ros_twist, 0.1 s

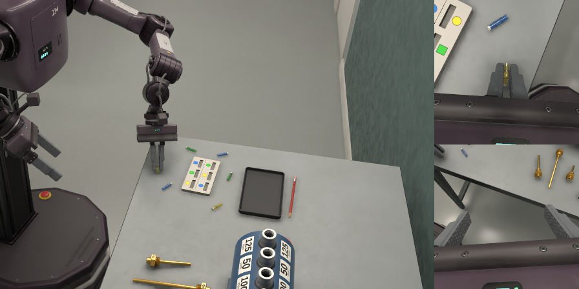R 369 -399 210, 65 22 -73, 51 -83 20, 110. L 508 -100 18, 22 -44 -87, -89 -46 1, 8. Camera 989 -1344 1117, -20 77 -60, 95 30 8

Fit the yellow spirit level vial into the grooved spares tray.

right_twist: {linear: {x: 0.000, y: 0.000, z: 0.000}, angular: {x: 0.00, y: 0.00, z: 0.00}}
right_gripper: {position: 0.110}
left_twist: {linear: {x: 0.007, y: 0.000, z: 0.025}, angular: {x: 0.00, y: -0.02, z: -0.09}}
left_gripper: {position: 0.006}
